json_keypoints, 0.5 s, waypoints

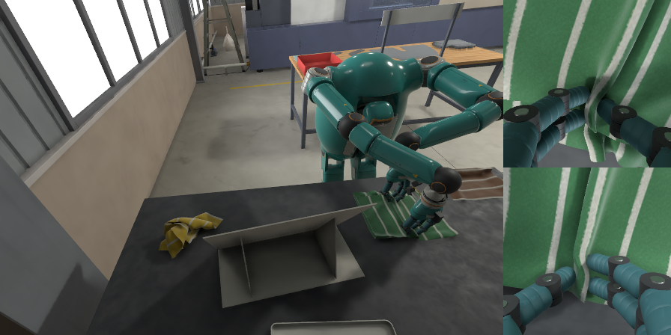R 575 -23 19, -10 3 -99, -23 97 5, 9, tips 0 -19 145, 12 8 147, -12 7 147. L 424 -16 19, 6 5 -100, 24 -97 -3, 7, tips 0 17 146, 12 -6 148, -12 -8 147. Base. Camera 1077 -519 720, -79 -2 -61, 4 100 -9
{"right": {"points": [587.0, -26.3, 138.2, 578.2, -37.2, 18.2, 571.4, -8.6, 19.7], "thumb": [0.0, -18.7, 145.4], "index": [11.5, 8.4, 147.5], "middle": [-11.5, 7.2, 147.0]}, "left": {"points": [416.8, -21.7, 138.3, 427.6, -29.5, 18.3, 421.1, -3.0, 19.0], "thumb": [0.0, 17.3, 145.7], "index": [11.5, -5.9, 147.8], "middle": [-11.5, -8.4, 146.7]}, "base": [0.0, 0.0, 0.000]}

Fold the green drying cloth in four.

{"right": {"points": [588.1, -27.1, 133.6, 577.4, -34.3, 13.9, 572.9, -14.8, 14.8], "thumb": [0.0, -1.3, 137.5], "index": [11.5, -9.0, 139.8], "middle": [-11.5, -6.2, 140.2]}, "left": {"points": [417.2, -21.6, 135.0, 426.7, -25.5, 15.1, 421.9, -6.1, 15.7], "thumb": [0.0, 2.9, 139.3], "index": [11.5, 6.8, 141.2], "middle": [-11.5, 4.1, 141.5]}}
